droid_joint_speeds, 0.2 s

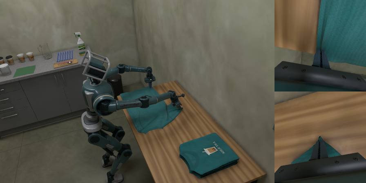R joints 84 10 -103 30 -92 54 -155, 729 -185 818, 43 -1 -90, -1 -100 1, 3. L joints 86 30 -99 50 -85 79 -71, 611 289 815, 0 -1 -100, -100 0 0, 3. Torso joints 328. Base. Camera -26 -1566 2095, 21 80 -56, 95 -31 -10

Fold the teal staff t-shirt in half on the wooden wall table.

[0.15, 0.19, -0.07, 0.43, -0.09, 0.07, 0.28, 1.00, 0.05, 0.11, 0.00, 0.21, -0.02, -0.02, 0.10, 0.95, 0.001, 0.000, 0.000, 0.00]
